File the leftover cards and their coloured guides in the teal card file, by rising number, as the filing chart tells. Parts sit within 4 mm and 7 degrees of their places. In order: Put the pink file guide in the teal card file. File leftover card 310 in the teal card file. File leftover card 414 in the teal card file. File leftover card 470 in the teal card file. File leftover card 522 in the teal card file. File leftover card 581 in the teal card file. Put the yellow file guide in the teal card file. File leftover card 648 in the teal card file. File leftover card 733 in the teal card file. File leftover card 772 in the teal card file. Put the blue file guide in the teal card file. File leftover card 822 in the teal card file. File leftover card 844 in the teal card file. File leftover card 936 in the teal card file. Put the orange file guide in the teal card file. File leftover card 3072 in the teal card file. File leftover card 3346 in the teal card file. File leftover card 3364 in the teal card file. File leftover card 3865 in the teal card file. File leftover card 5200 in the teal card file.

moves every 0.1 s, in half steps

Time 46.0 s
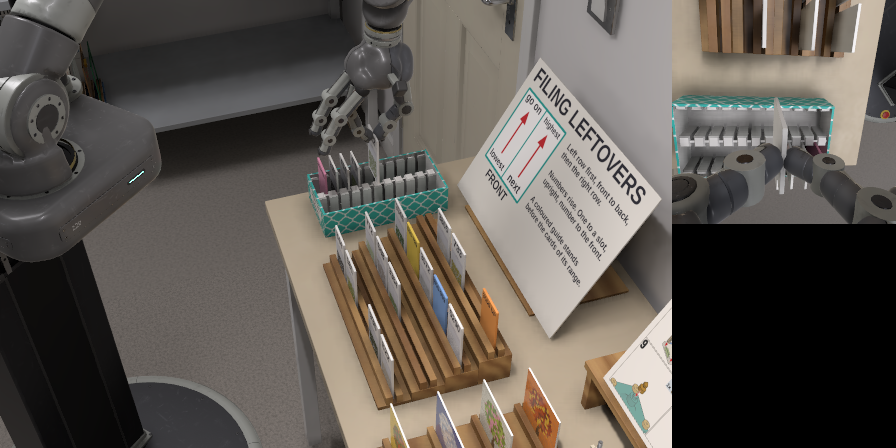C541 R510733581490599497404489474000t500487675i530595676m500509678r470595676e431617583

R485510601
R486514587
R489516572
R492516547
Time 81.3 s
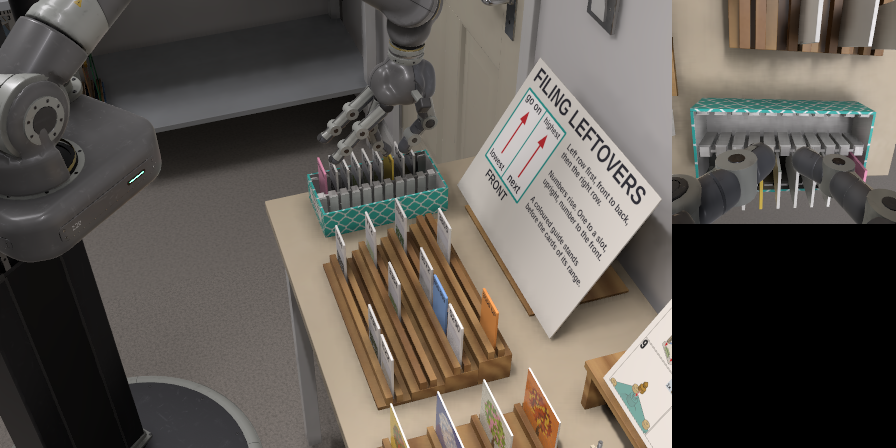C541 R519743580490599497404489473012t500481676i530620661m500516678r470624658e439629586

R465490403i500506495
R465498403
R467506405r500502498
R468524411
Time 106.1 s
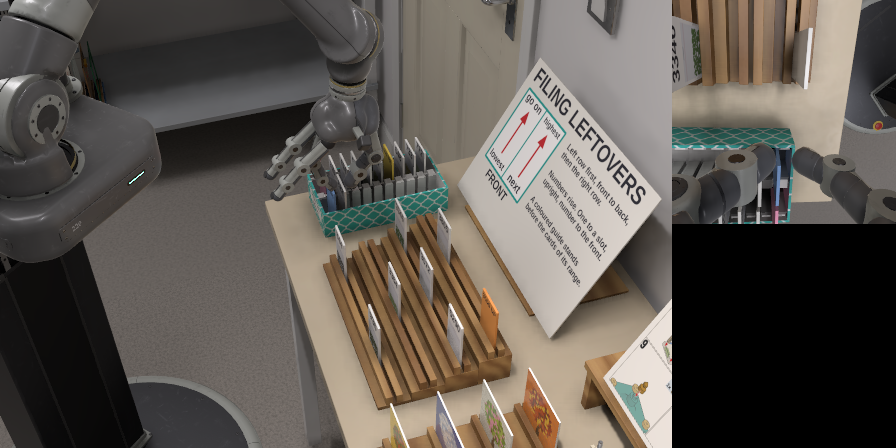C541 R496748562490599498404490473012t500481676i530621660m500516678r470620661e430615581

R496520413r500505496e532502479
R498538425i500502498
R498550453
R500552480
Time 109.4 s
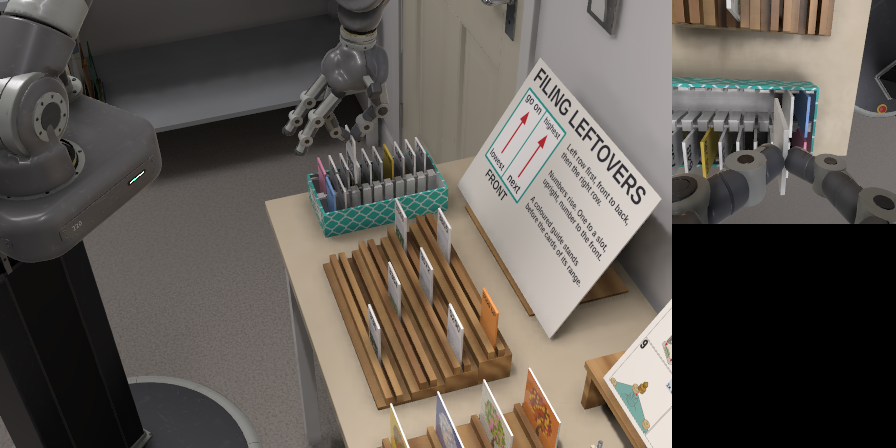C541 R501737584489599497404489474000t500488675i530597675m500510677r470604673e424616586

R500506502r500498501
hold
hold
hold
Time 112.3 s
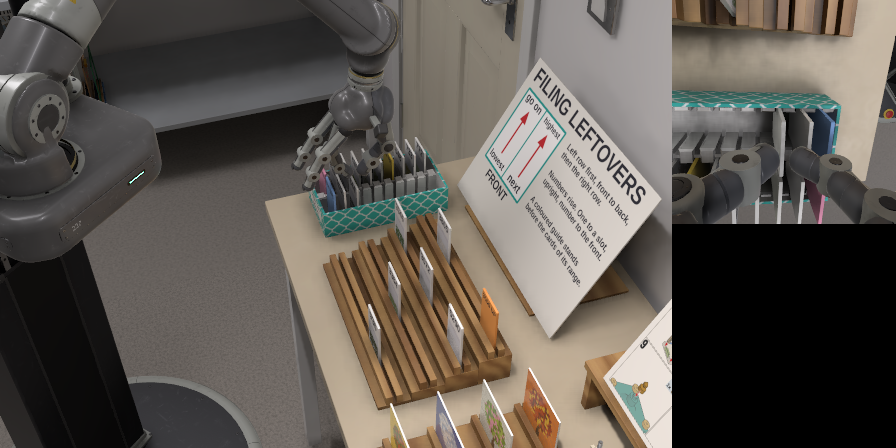C541 R502754581488599497404487474008t500484675i530596675m500514678r470601674e432626589

R506452423t500498500i500517490m500502500r500515490
R508472406t500498500i500516490r500513491
R509486398i500512492m500501500r500510492e524482468
R508494396500500500500i500510492r500509492
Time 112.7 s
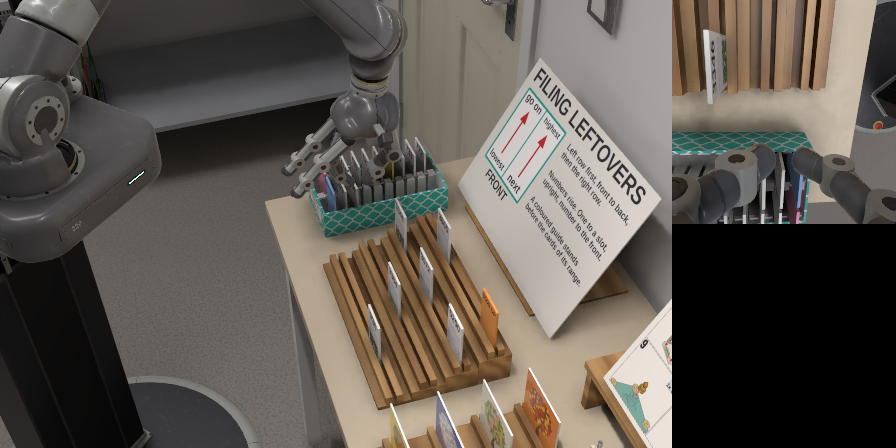C541 R504746562488599497404487474012t500481675i530617663m500516678r470619662e435619581

R507500398i500507494
R507504398500500498500r500505496
R509504398
R509504398r500505496
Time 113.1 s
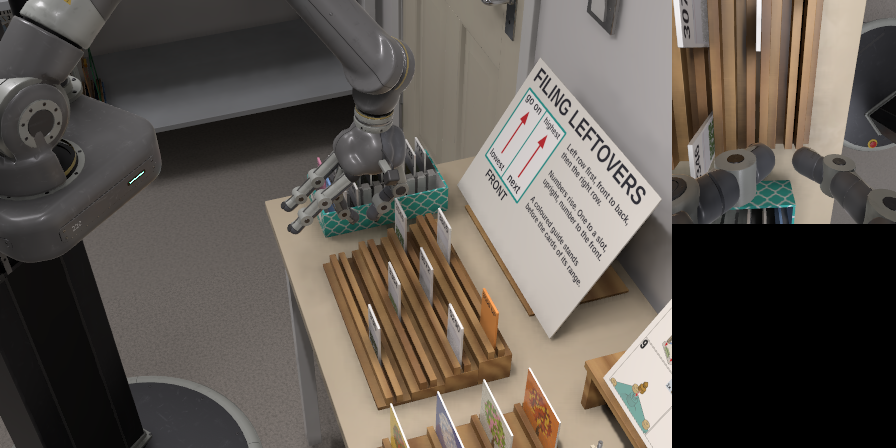C541 R505747539489599498404488473012t500481675i530624658m500516678r470621661e443616572

R509504398r500504496
R509506398500500498500
R507506398
R507508398
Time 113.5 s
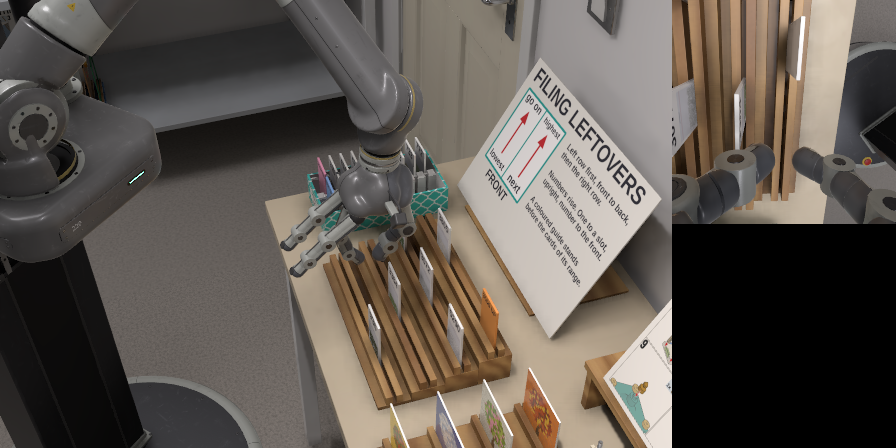C541 R507748516489599498404489473012t500481675i530624657m500516678r470624657e452617561

R508518406
R507530421500500498500
R503544448
R501550477
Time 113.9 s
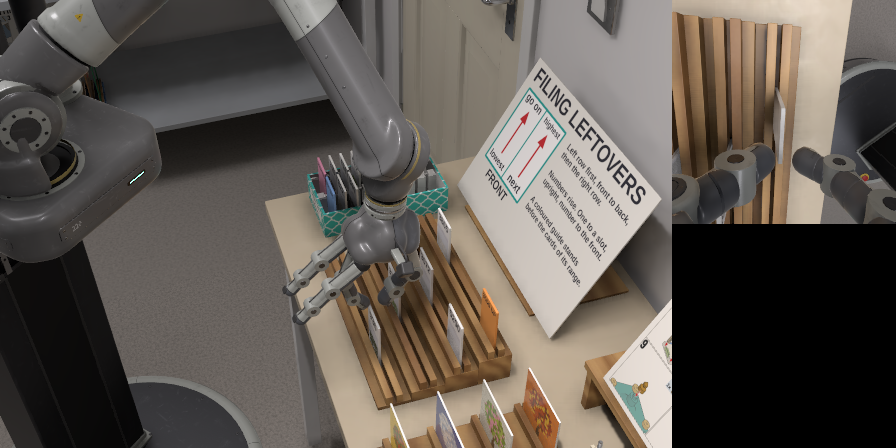C541 R508755498490599498404489473012t500481675i530624657m500517678r470625657e461621551

R499542496
R500528502
R498512500
R500502498
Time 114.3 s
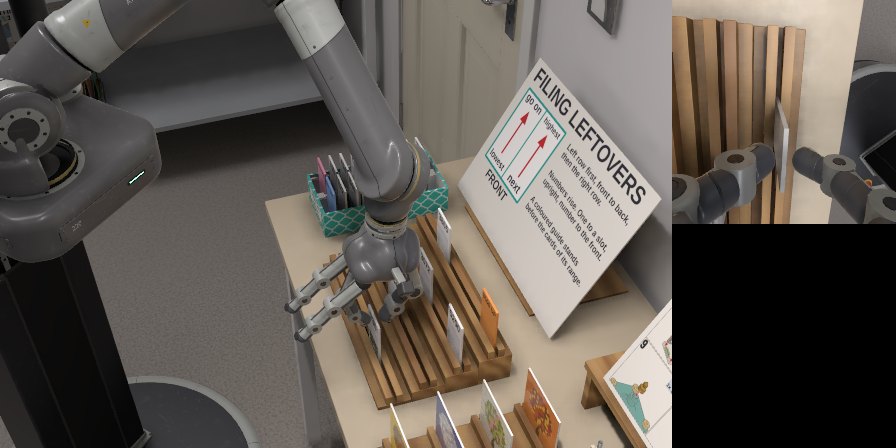C541 R508762498490599498404490473013t500481675i530624657m500517678r470625657e464625550

hold
R500500500
Rt500503500m500496500
R498502500t500504500
Rm500495500
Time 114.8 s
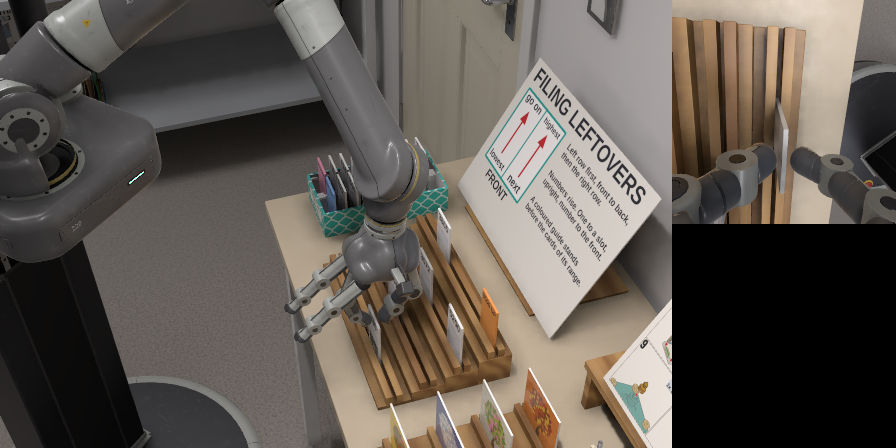C541 R508762498490599497404490473008t500483675i530624657m500514678r470625657e464625550

Rt500504500m500495500
Rt500504500m500495500
Rm500495500
R500498500t500501500m500497499r500500501
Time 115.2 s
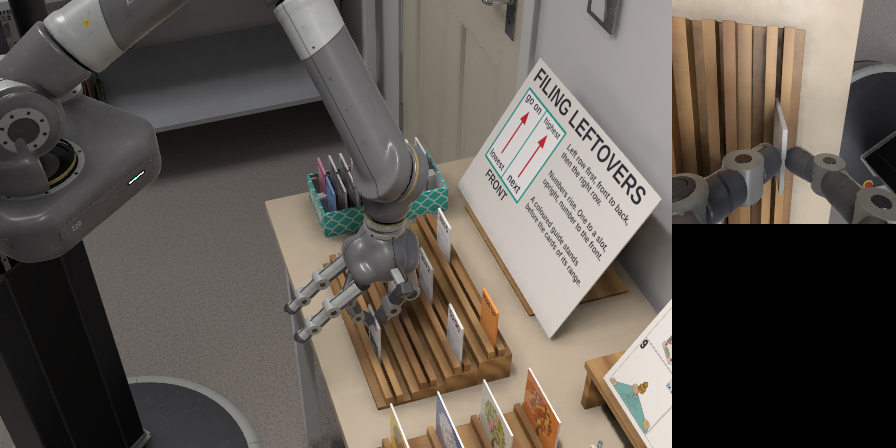C541 R508762498490599497404490473001t500486676i530624657m500510679r470625657e464625550

R500488500t500504498i500496503m500492496r500496504
R498474502t500508496i500493506m500487493r500493506
R500448508i500492506m500487493r500491508
R499428516t500509496i500492506m500486494r500490508
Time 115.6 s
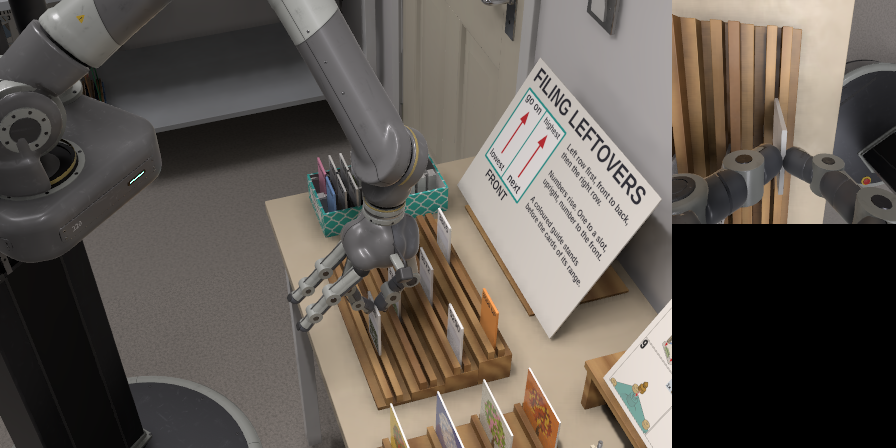C541 R508753499491600498404490473000t500487675i530617663m500509677r470616664e460621551

R499428543i500492506r500493505
R497438570498500502500i500492505r500494504
R496452587i500492505r500496503
R498466597i500492505r500495503
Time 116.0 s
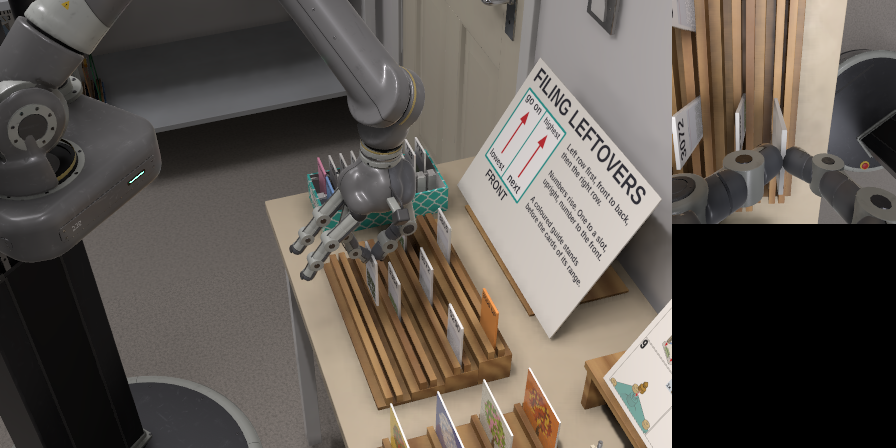C541 R508740515490599497404490473000t500487675i530607669m500509678r470609669e449613559

R497478599i500492505
R497486601i500492504r500498501
R498490603i500492504r500497501
R497492601i500494503r500496502
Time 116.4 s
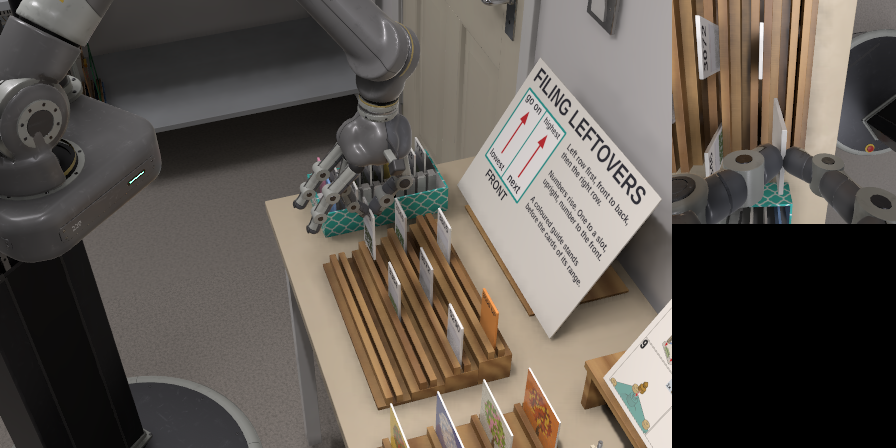C541 R507737538490599496404489473000t500487675i530598675m500509678r470604672e440612569

R495494601502500500500
R497494601i500498501r500495503
R498494603
R495496601
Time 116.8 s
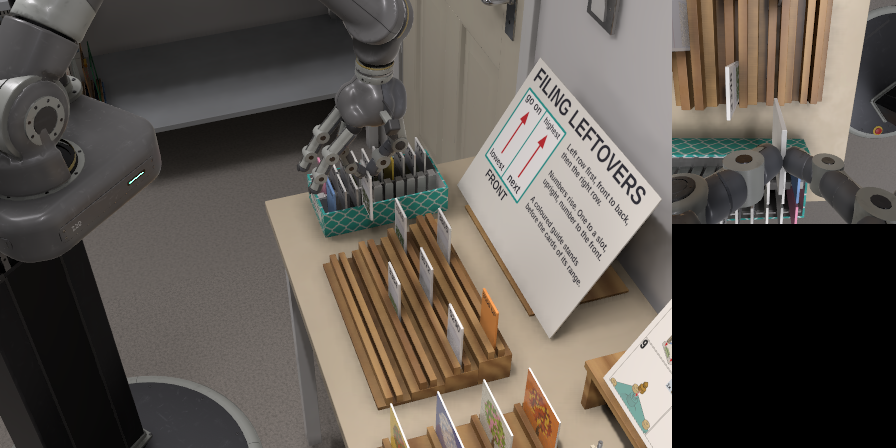C541 R507736561490599497404490473000t500487675i530595676m500509678r470599675e433613578

R495496601
R496496597
R498500584e480520531
R498504568
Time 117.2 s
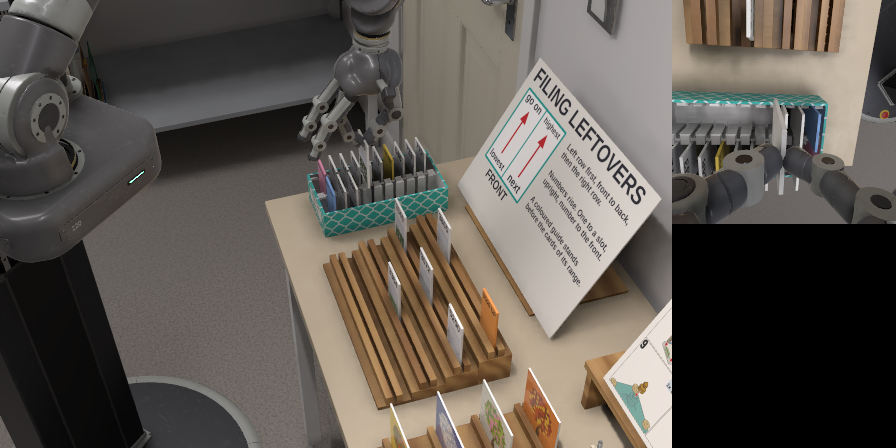C541 R506736581490599497404489473000t500487675i530595676m500509678r470598675e427617585

R499508543
R498512521
R500508508
hold
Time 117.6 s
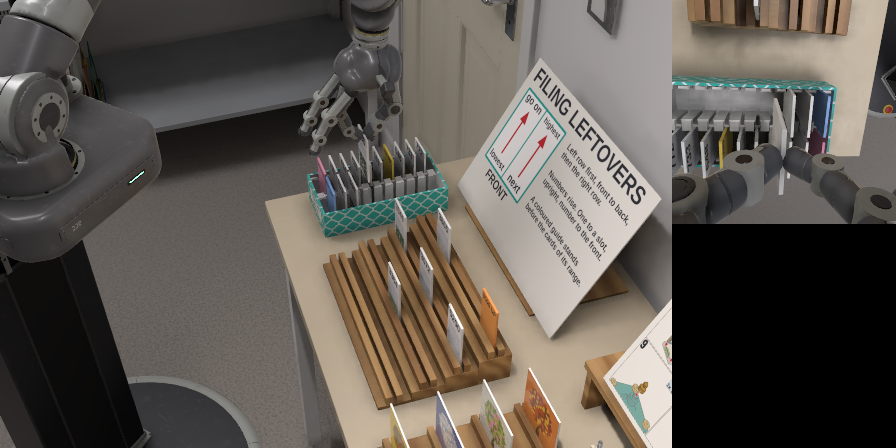C541 R506738586490599497404489473000t500487675i530595676m500509678r470598675e427620588

hold
hold
hold
R500514498
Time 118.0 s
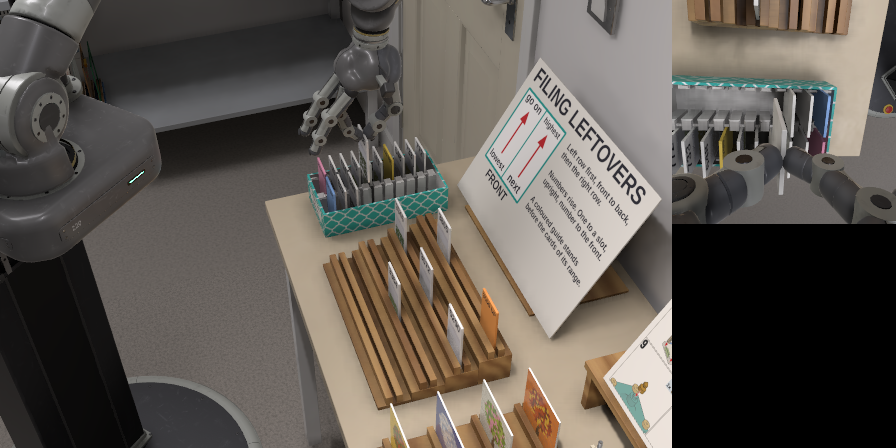C541 R506738586490599497404490473000t500487675i530595676m500509678r470598675e427620588

R500528498
R500542500
R498548502
R498540500
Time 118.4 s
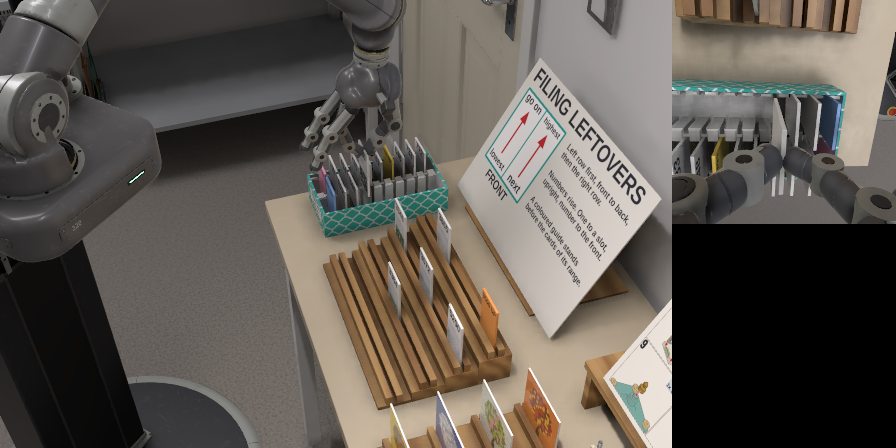C541 R506747586490599497404489473000t500487675i530595676m500509678r470598675e429624589

R500528498
R503516493
R502512491
R501516494
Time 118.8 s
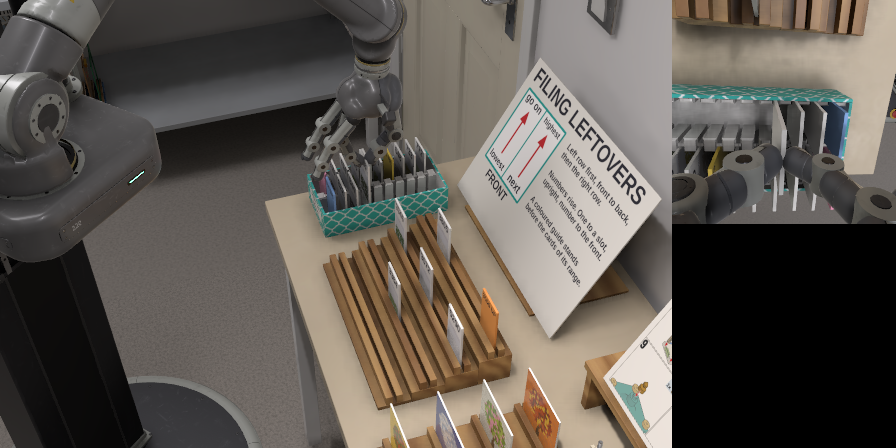C541 R506751585490599497404489473000t500487675i530595676m500509678r470598675e431627590

R500526500
R501536504500500502500
R501544504499500504500
R502538502
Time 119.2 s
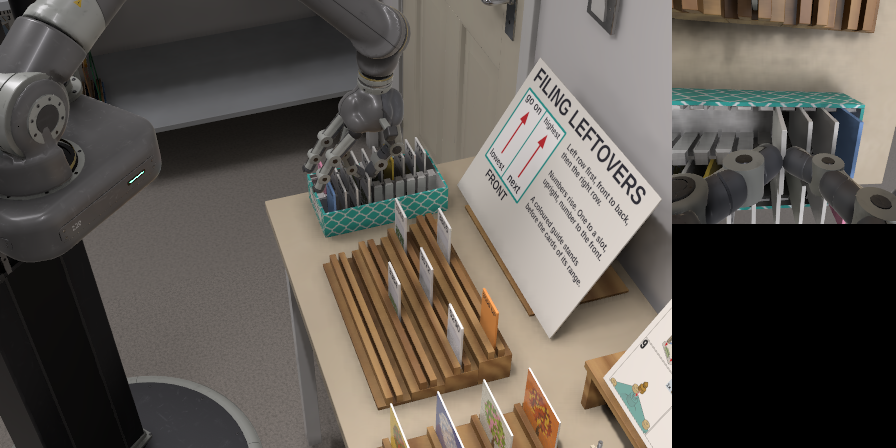C541 R506760585488599497404487473000t500487675i530595676m500509678r470598675e434632591

R502526500
R500512500
hold
hold
hold
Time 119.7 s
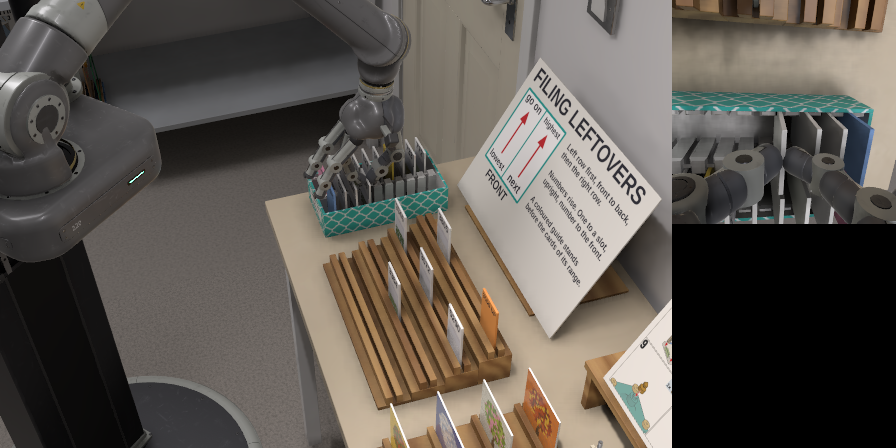C541 R507762585488599497404487473000t500487675i530595676m500509678r470598675e436635591

Rt500504498m500493497
R502498500t500501500m500499500
R502496502t500498500m500501500
R502490500t500497500m500502500
R502474500t500496500m500503499
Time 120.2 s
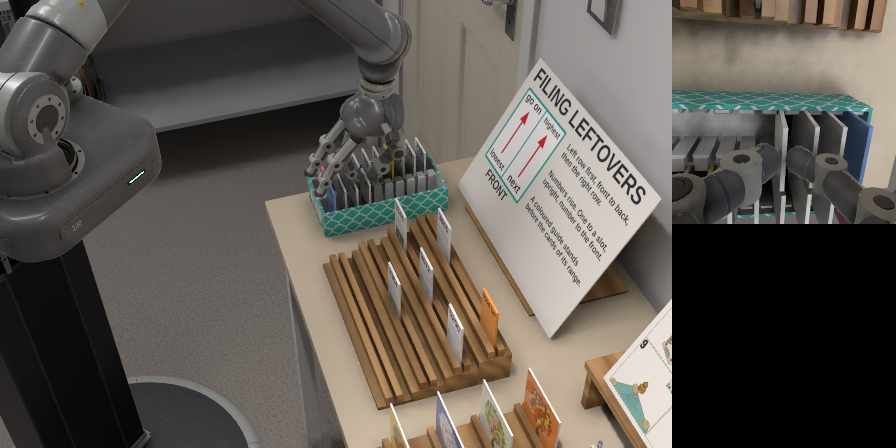C541 R507761585488599497404487473004t500484675i530595676m500512678r470598675e436634591

R505458493m500503499
R516446468i500510495m500505500r500509495
R528444441i500517491r500515491
R540456420t500499500i500517490r500519487
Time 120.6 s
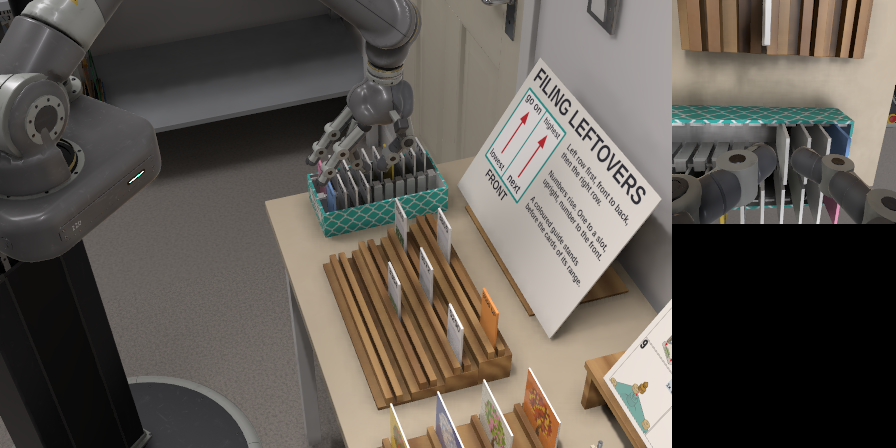C541 R512749576488599497404488473011t500482675i530607670m500516678r470609669e436627587

R544470411i500516489r500516488
R547480406i500514490r500511491
R547486404i500510492r500507494
R547486404i500506495
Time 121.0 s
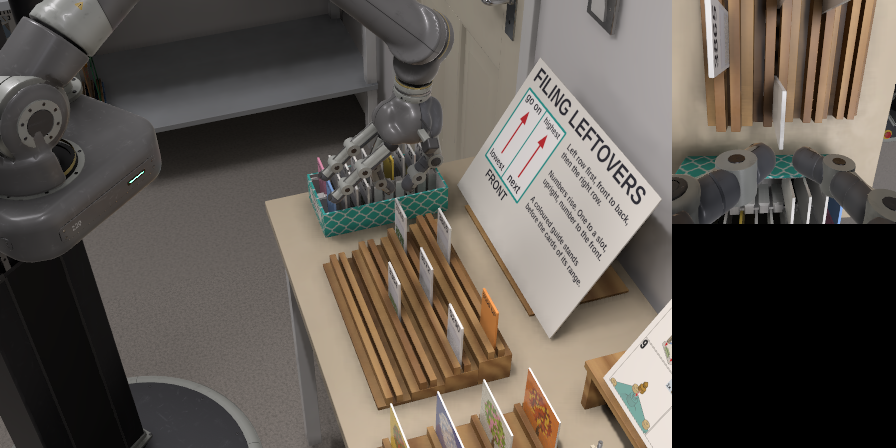C541 R522745555488599497405487473012t500481675i530622659m500516678r470623659e446626577

R547486406r500502498
R547488406500500498500r500502499
R545488404
R547488406
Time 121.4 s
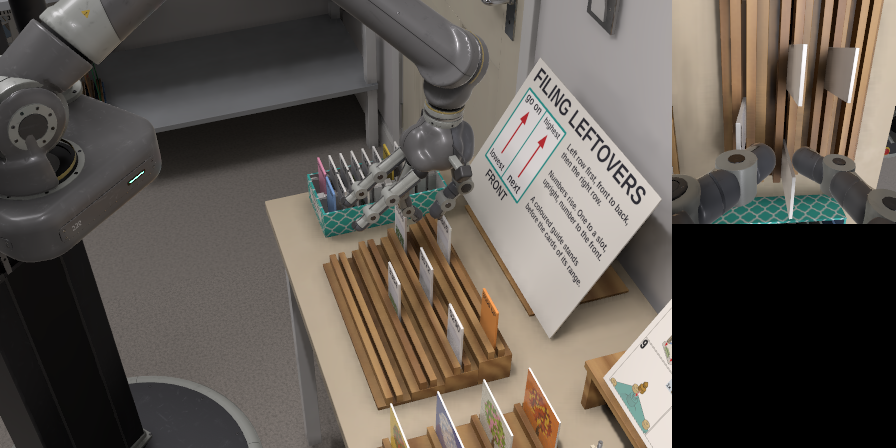C541 R532742534488599497404488473012t500481675i530624657m500516678r470625657e456627566

R547488406500500498500
R547488406
R545488406502500498500
R547488406
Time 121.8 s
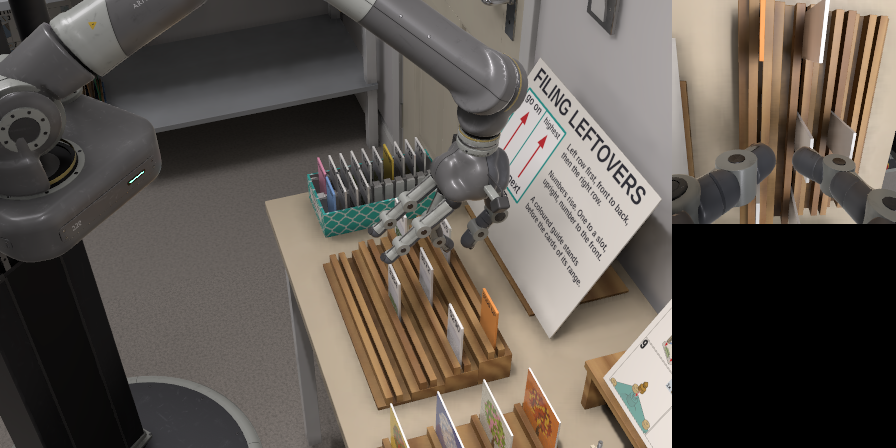C541 R543739513489599498404489473012t500481675i530624657m500516678r470625657e466631552

R547492406
R542502411500500498500
R537516423
R524534450
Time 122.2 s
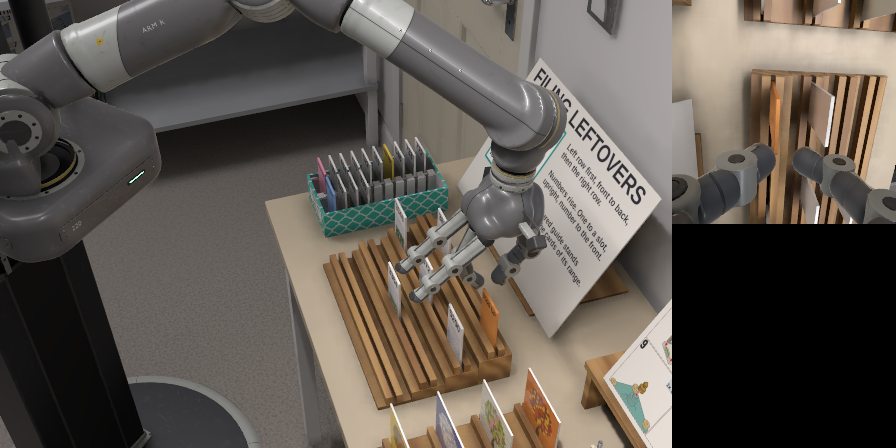C541 R551741494489599497404489473012t500481675i530624657m500516678r470625657e474639537

R512548479e514538491
R503544497
R500528502
R500512498
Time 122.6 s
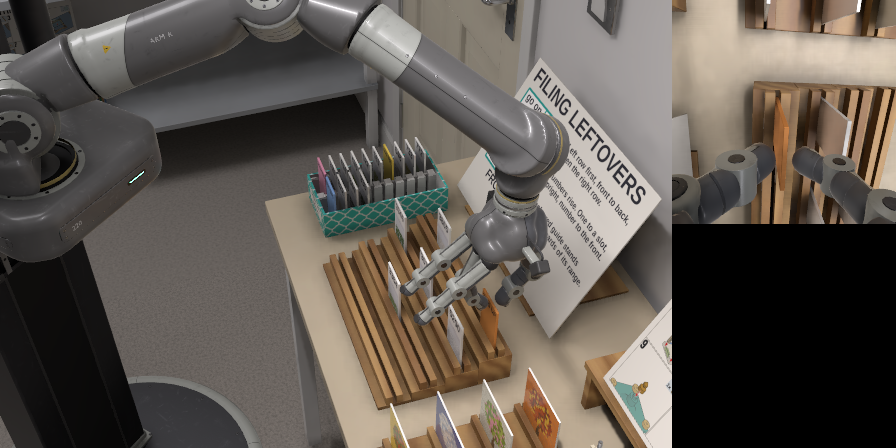C541 R552749493489599497404489473012t500481675i530624657m500516678r470625657e477645536

hold
hold
hold
hold
R498502502t500503500m500496500
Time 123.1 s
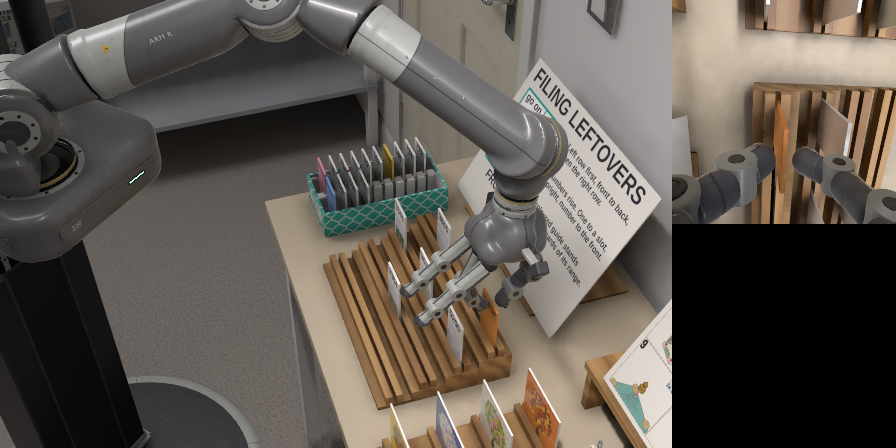C541 R552750493490599497404489473012t500481675i530624657m500516678r470625657e477645536

Rt500504500m500495500
R498502502500502500500
R498500500t500504500m500495500
Rt500504500m500495500
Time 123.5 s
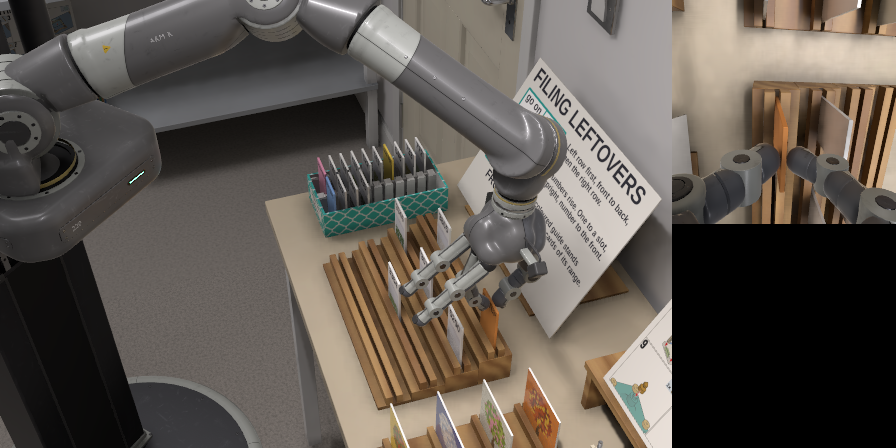C541 R552750493490599498404489474003t500485675i530624657m500512678r470625657e477645536

R500496500t500504500m500495500
R500486500t500501499m500497498
R498470500t500504498i500495504m500491496r500496503
R495446507t500508496i500493506m500486493r500493506
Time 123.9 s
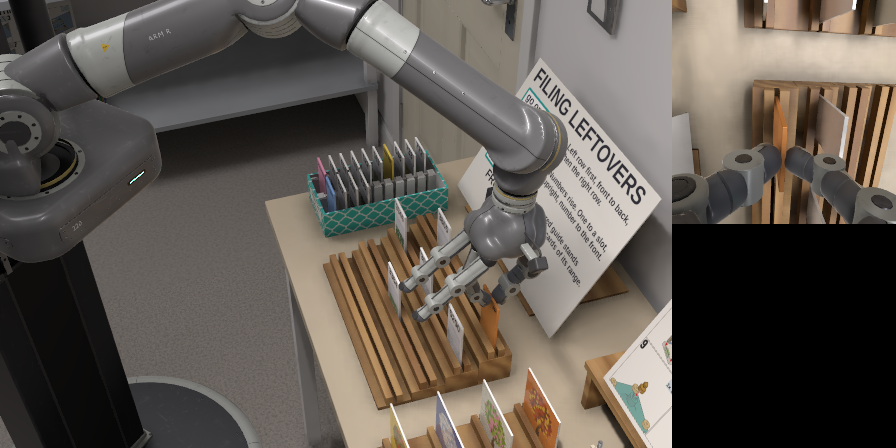C541 R552747493490599497404489474000t500486676i530623658m500510678r470624658e476643536

R492426520i500493506r500493506
R479426545t500509497i500492506m500486494r500492506
R467440573i500492506r500492506
R461458586i500492506r500492506
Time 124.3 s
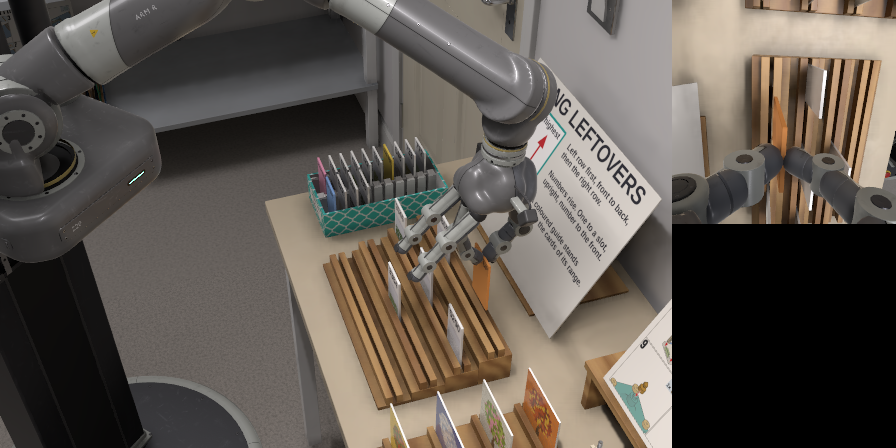C541 R548732503490600498404490474000t500487675i530614666m500509678r470614665e469631544

R459472593i500492505r500492505
R456484598t500509496i500492505r500492505
R456490600i500493504r500492504
R456494600i500493504r500492504
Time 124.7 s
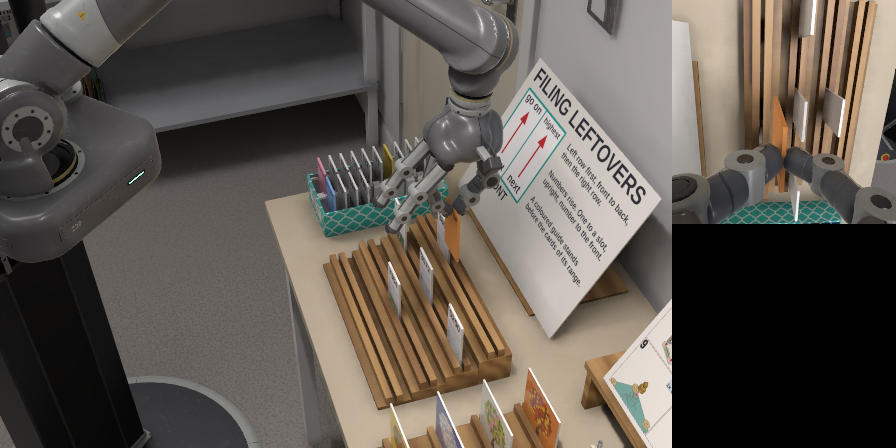C541 R538727525490600498404490474000t500487675i530604672m500509678r470604672e458623558

R458498597
R456500598i500496502r500493503
R456498598
R456498598
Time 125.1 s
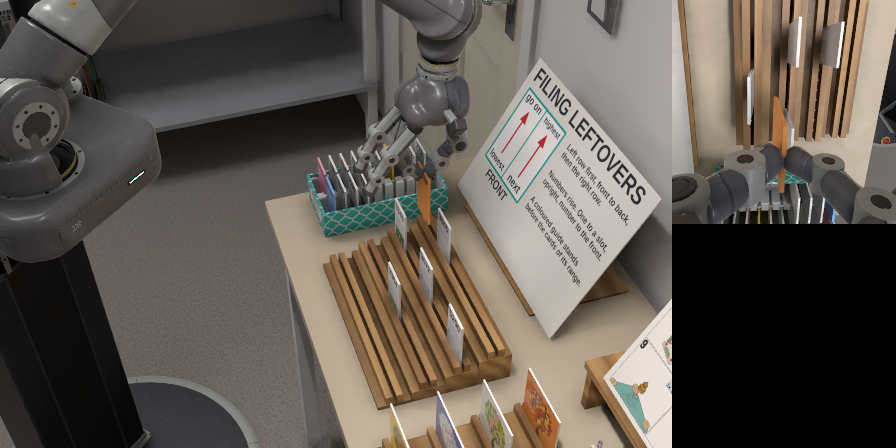C541 R529727547490599497404490474000t500487675i530599675m500509678r470596675e447619569

R458498597i500498501
R458500597
R458504597500498500500e452502545
R455512596
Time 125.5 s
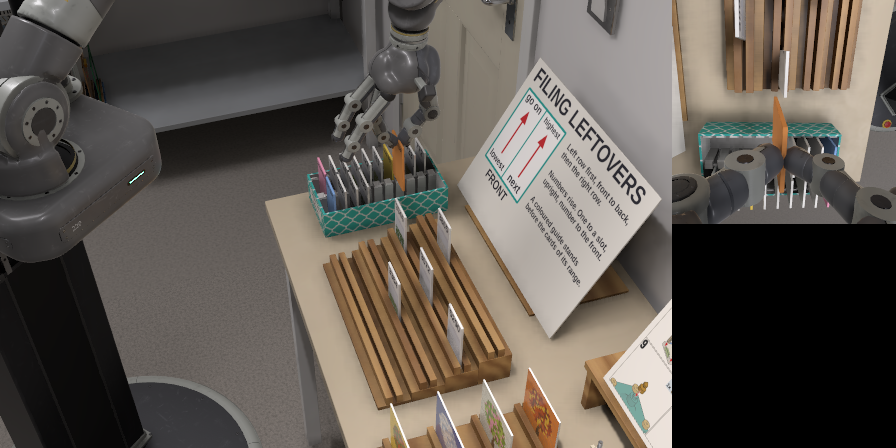C541 R519727569490600497404490473000t500487675i530598675m500509678r470595676e436617579

R458520591
R467532575
R477540554
R488536529
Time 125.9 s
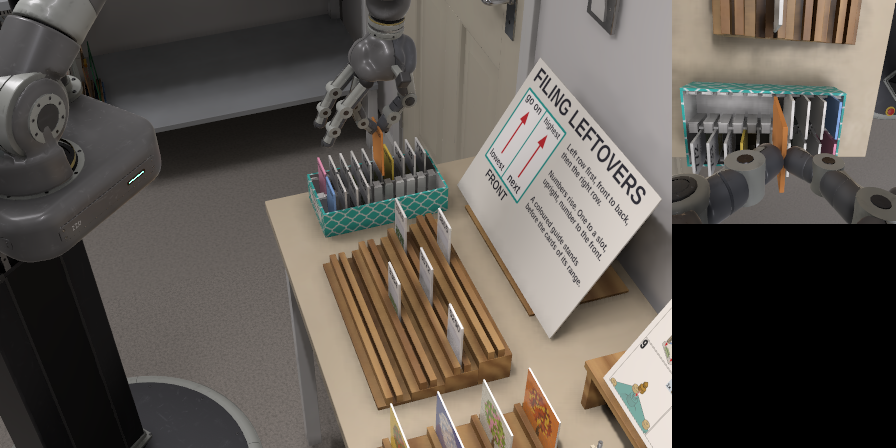C541 R512734586490599497404490473000t500487675i530597676m500509678r470595676e430621587

R494526511
R498514500
hold
hold
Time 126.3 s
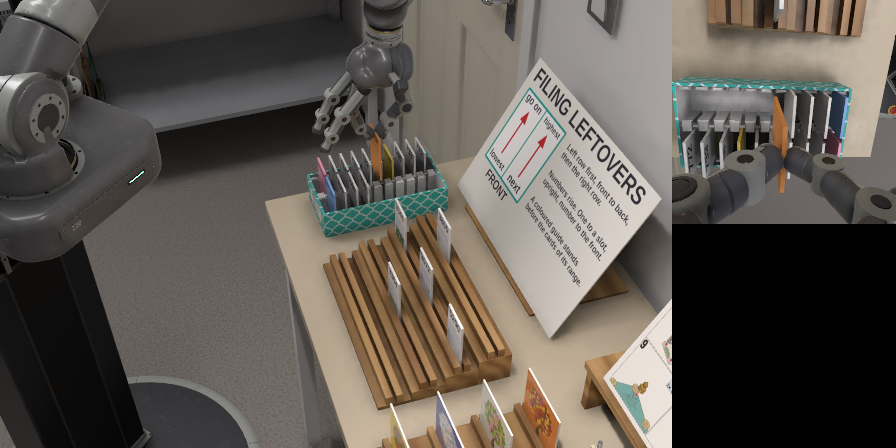C541 R511738587490599497404490473000t500487675i530597676m500509678r470595676e430623588

hold
R500514502
R498530502500502502500
R498542502
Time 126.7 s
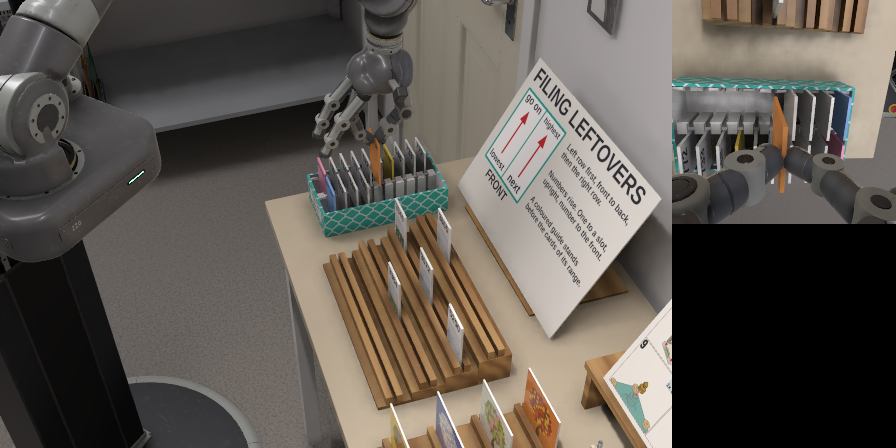C541 R511742588489599497404489474000t500487675i530597676m500509678r470595676e432625588

R500546502
R500540500
R500528498
R501518494
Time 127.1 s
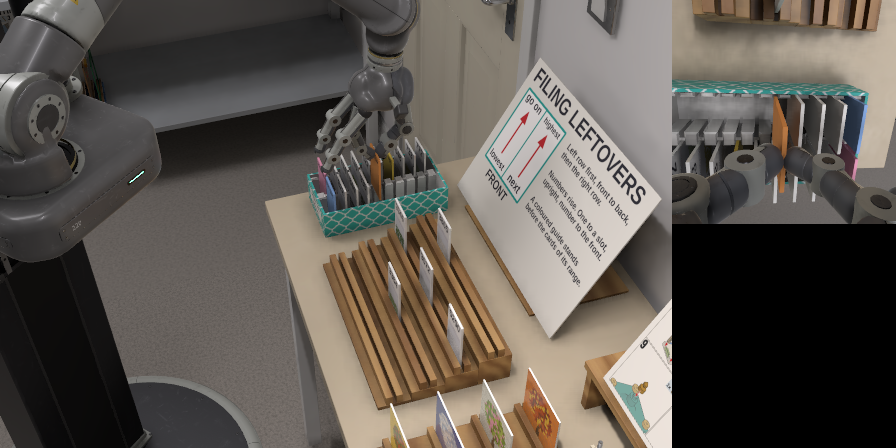C541 R511750588489599497404489474000t500487675i530597676m500509678r470595676e434630590

R502512491
R501516494
R500524500
R501538504498500502500
